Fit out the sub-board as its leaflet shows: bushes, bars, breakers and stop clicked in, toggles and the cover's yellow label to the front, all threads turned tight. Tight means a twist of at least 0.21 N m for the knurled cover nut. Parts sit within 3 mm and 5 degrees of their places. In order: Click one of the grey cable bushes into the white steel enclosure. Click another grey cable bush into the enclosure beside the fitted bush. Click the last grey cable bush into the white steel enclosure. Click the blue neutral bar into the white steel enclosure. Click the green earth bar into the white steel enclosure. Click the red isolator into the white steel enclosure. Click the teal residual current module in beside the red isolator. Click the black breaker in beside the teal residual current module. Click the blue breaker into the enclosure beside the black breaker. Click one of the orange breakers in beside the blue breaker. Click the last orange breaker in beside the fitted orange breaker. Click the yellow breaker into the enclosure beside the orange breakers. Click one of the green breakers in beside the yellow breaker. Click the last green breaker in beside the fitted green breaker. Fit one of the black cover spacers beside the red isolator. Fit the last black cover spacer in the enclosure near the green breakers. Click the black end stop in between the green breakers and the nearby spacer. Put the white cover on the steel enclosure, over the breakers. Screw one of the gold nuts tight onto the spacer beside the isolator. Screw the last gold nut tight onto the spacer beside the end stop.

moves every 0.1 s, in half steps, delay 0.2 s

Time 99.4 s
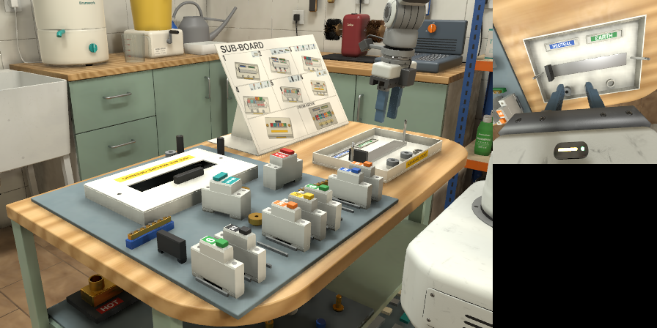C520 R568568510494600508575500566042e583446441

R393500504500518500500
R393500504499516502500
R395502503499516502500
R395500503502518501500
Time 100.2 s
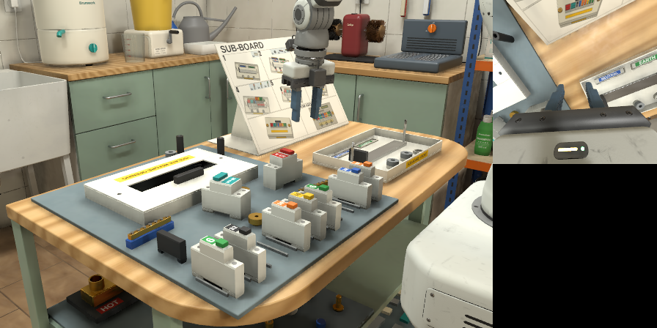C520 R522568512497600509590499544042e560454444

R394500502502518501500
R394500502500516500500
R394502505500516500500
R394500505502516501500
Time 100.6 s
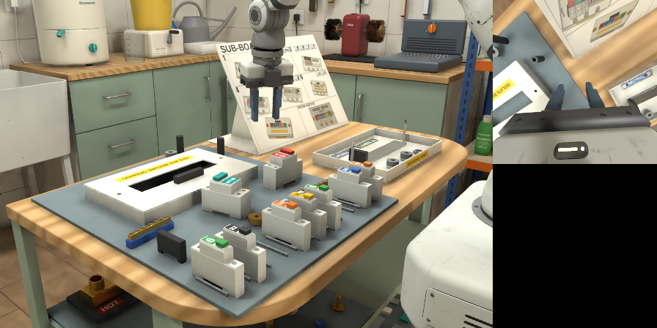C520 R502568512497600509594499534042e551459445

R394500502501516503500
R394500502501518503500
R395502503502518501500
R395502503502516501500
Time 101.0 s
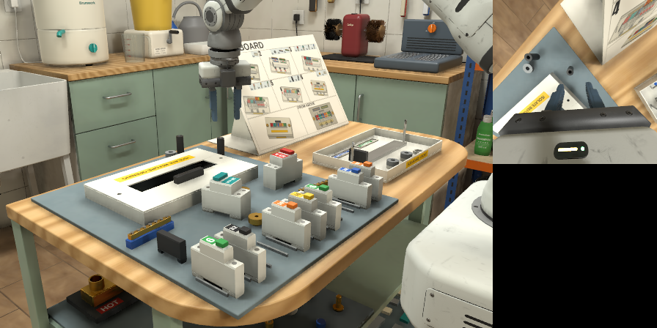C520 R476568513498600509598500520042e535474448

R404512503502514501500
R419530504502514501500
R443546503501510503500
R468558502
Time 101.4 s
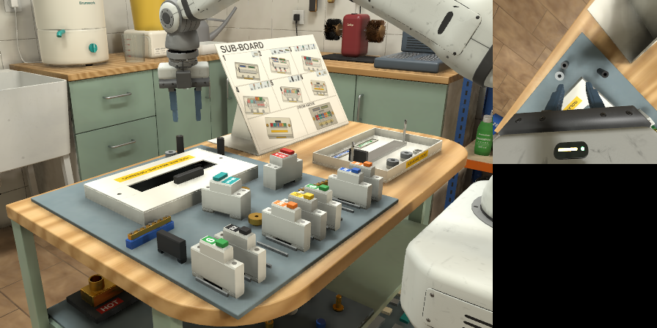C520 R455569513500599510600499508042e523493449

R488552501
R497542501500500500500
R500524500
R500510500
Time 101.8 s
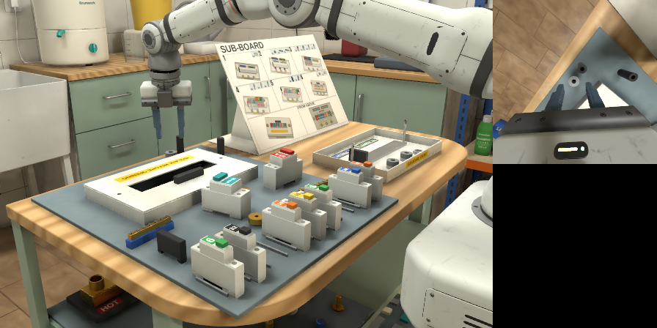C520 R449580514499599510600500505042e519502450

hold
hold
hold
hold
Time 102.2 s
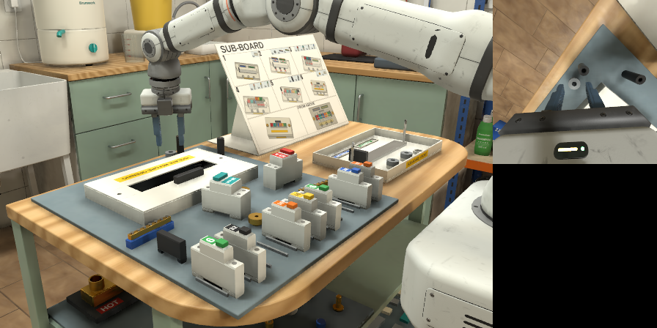C520 R449583514500599510600500505042e519504451

R500504500
R498512499
R498520499502502501500
R501524498
R501522498
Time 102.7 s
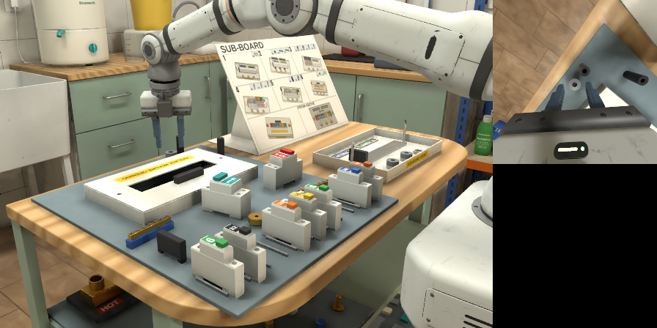C520 R448585514499599510600500505042e519504451

R500516500
R500508500
hold
hold
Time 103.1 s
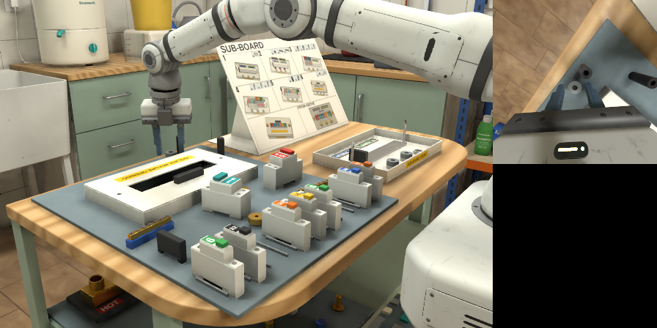C520 R448589514499599511600500504042e518506451

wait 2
R500500500500500500460
R500500500500500500460
R500500500500500500460
hold
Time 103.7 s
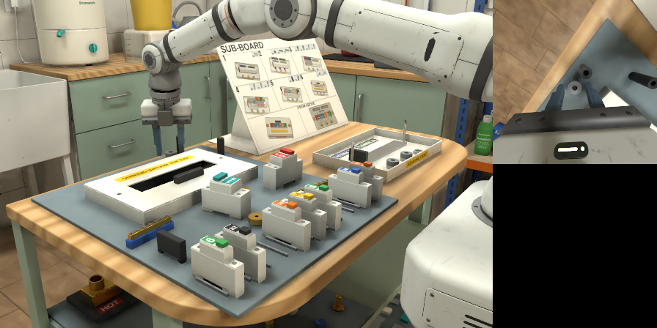C520 R448589514499599511600500504036e518506451

hold
hold
R501492498
R501480498
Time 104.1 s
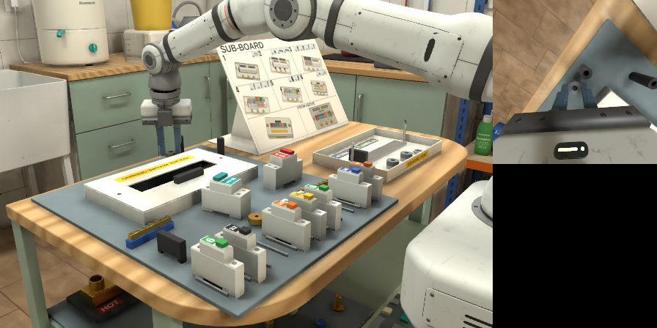C520 R448589514499599511600500504025e518506451

R500458500
R500434500
R506418501
R520412501498498499500
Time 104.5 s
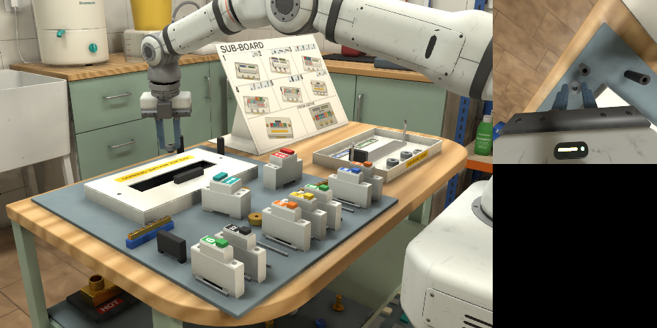C520 R448583513499599511600500504025e519504451

R546428503498496499500
R576452505500492500500
R598476505500490500500
R609490506498490499500
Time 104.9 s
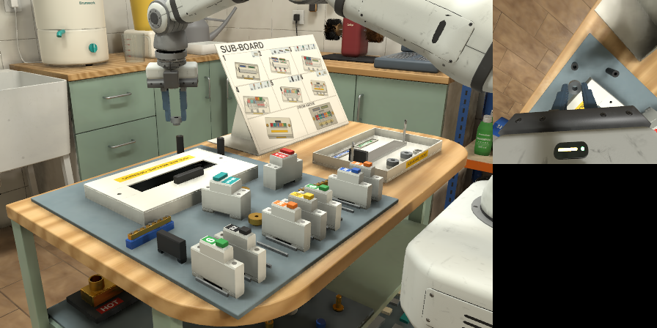C520 R455567514499599511600500506025e523492449

R611498507498490499500
R612498505500488500500
R610498504500488500500
R610498504499490497500
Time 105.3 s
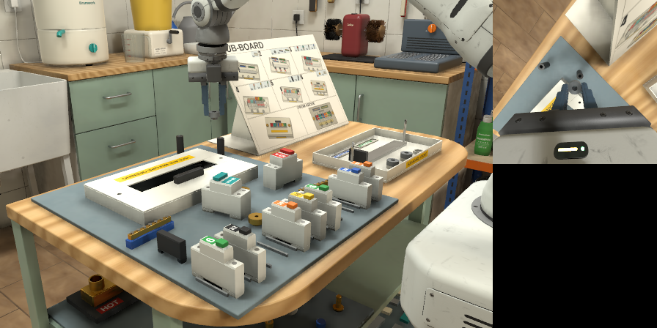C520 R478565515498599510599501514025e537473448

R611500507499490497500
R611498507500488500500
R611498507500488500500
R611498507498490499500
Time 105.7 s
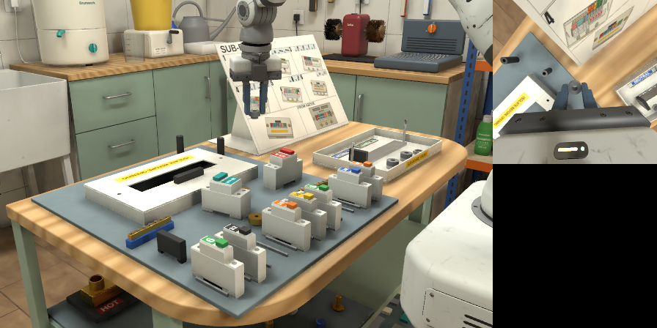C520 R505565517497599510597501524025e553459447

R609500506499490497500
R610498504501490498500
R612498505500490500500
R611498507500488500500
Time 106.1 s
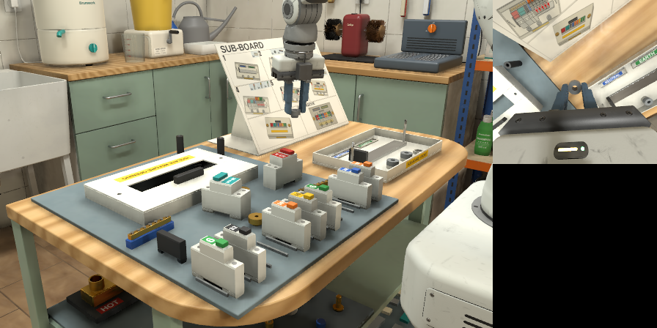C520 R529565518497599510595500532025e565453446

R611500507498488499500
R610500504499490497500
R612500505501490498500
R611498507500490500500
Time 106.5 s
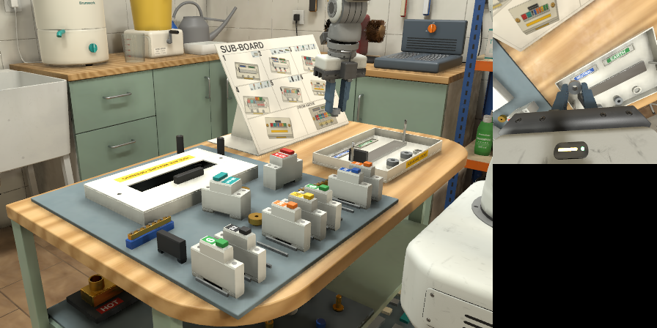C520 R553565520496599509592500539025e577449445

R611500507500490500500
R611500507501488498500
R610500504501488498500
R607502505500490500500
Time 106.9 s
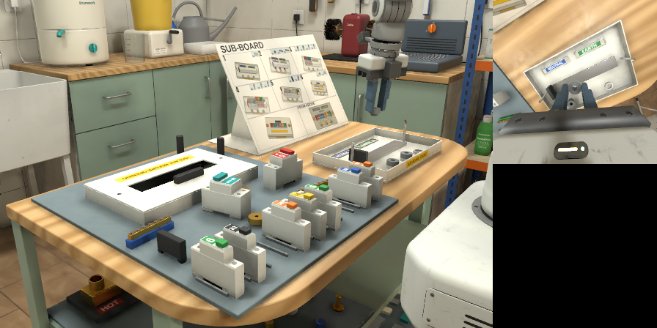C520 R574565521495599509589500546025e585448445

R596516506500492500500
R577536503499492497500
R550552503
R526562502500498500500
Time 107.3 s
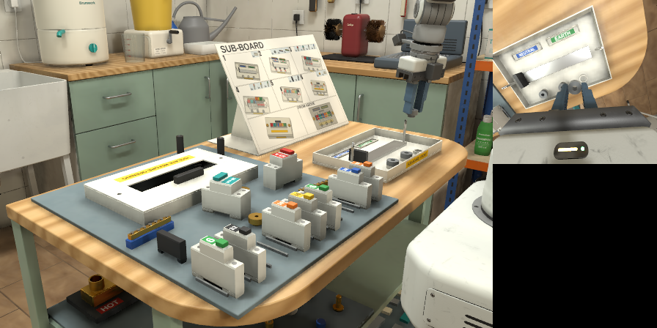C520 R597569522494599509585500553025e597450448

R509558500
R501544498
R500524500
R500510500
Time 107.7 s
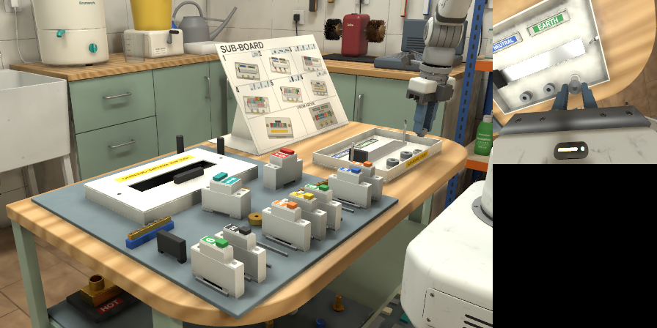C520 R600580523494599509584500554025e599454453

hold
hold
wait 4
R499508502
R499518502
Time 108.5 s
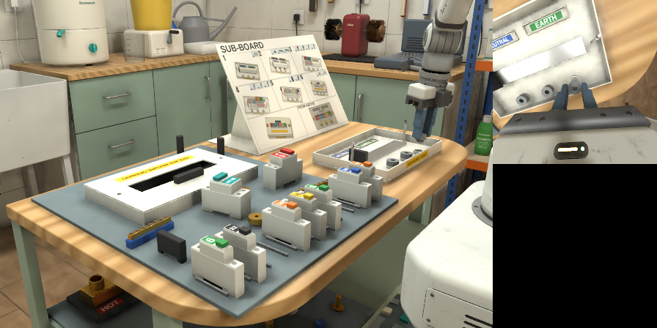C520 R600582523494599509584500554025e599455455

R497526501
R498528499
R500526500
R500520500
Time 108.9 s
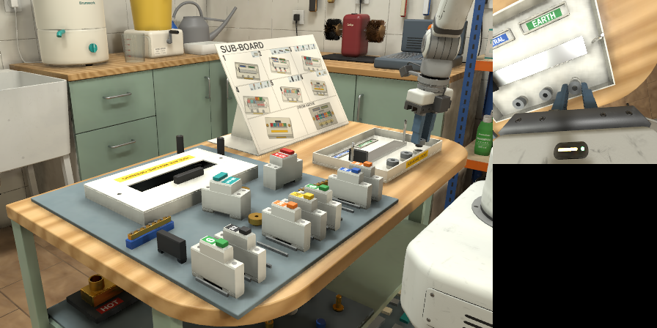C520 R600587523494599509584500554025e599458458

R500518500
R500516500
R500522500
R500528500
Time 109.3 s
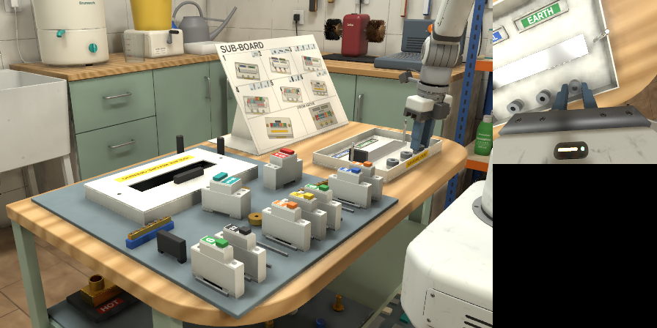C520 R600589523494599510584500554025e599459459

R500528500
hold
hold
hold
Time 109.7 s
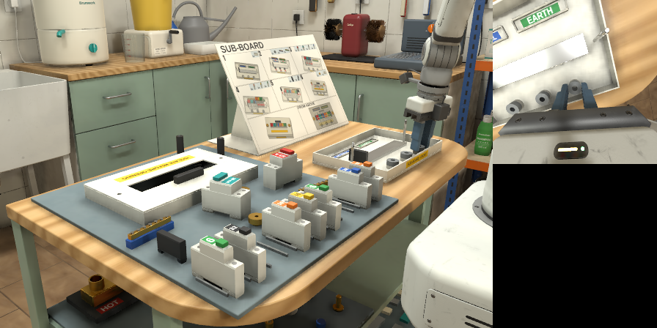C520 R600589523494599510585500553025e599460460

R500516500
R500508500
R500500500
R500494500
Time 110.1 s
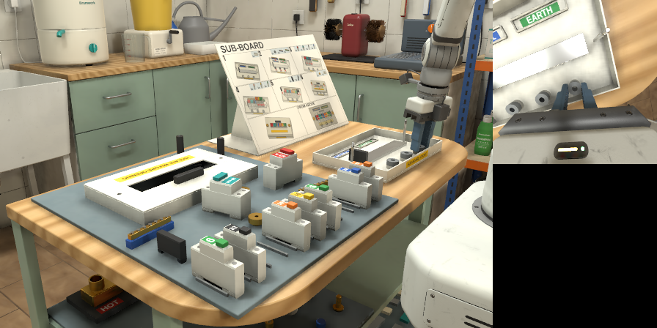C520 R600590523494599509584500554024e599460460

R500492500
hold
hold
R500492500500500500515
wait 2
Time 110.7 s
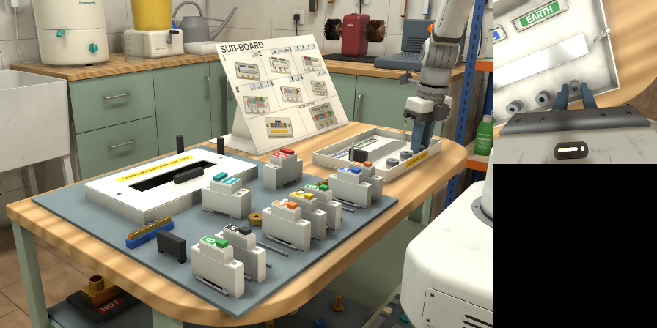C520 R600590523494599509584500554024e599460459

hold
hold
hold
R500494500
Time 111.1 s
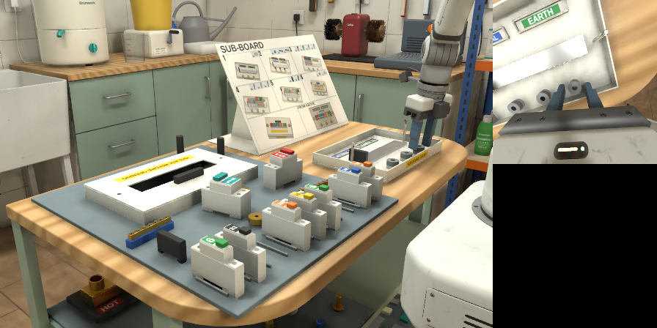C520 R600588523494599509584500554039e599459459

R500480500
R500458500
R498434499
R487420491500502500500
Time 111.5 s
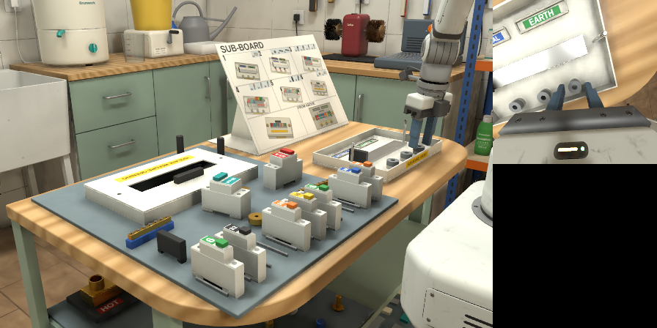C520 R600587523494599509584500554039e599458458

R467422477500506500500
R445442459498512499500
R426470443496518500500
R413490436497522501500
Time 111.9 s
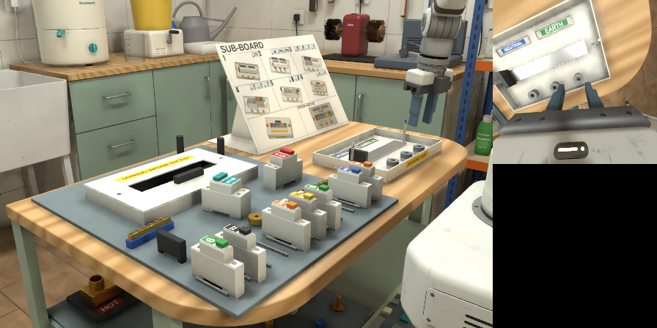C520 R597571521494599509585500552039e597450448

R408498434497522501500
R406500433496522503500
R408500434496522503500
R408500434497522501500
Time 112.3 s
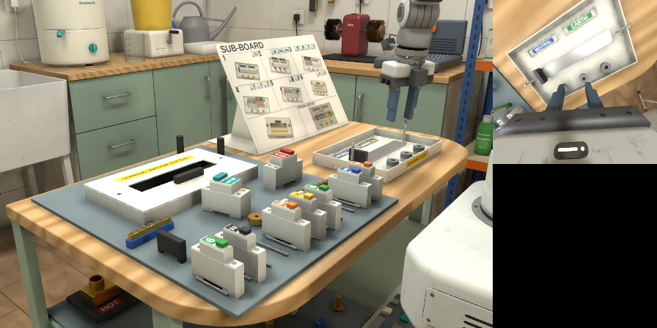C520 R577568505496600508593501537039e587443436

R409500432497522501500
R409500432496522503500
R408500434496522503500
R408500434497522501500
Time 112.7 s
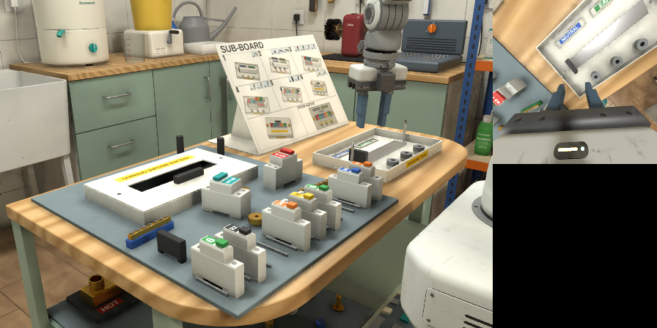C520 R557568491497600507598502521039e579440428

R408500434497522501500
R408500434497522501500
R406500433497522501500
R406500433496524503500
